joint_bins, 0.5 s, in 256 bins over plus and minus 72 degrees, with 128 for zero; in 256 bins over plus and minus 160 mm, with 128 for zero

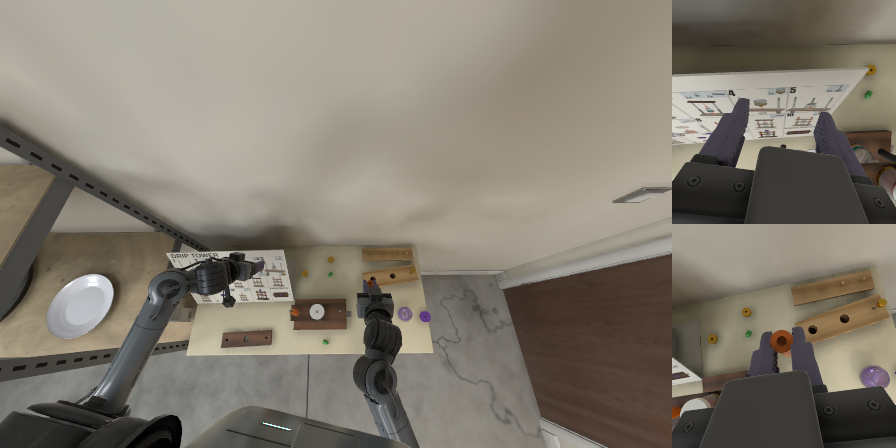R joints -29 3 -36 124 41 -47 -25, 348 -72 312, 66 13 -74, 19 -98 0, 18. L joints -26 31 10 124 -59 -58 73, 348 331 294, 42 0 -91, 0 -100 0, 69. Torso joints 688. Base. Head 11 66. Camera 218 11 1038, 40 8 -91, 19 -98 0

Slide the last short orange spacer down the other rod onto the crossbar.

112 118 100 141 158 145 90 0 128 128 128 128 127 128 129 186 126 128 128 128 128 128
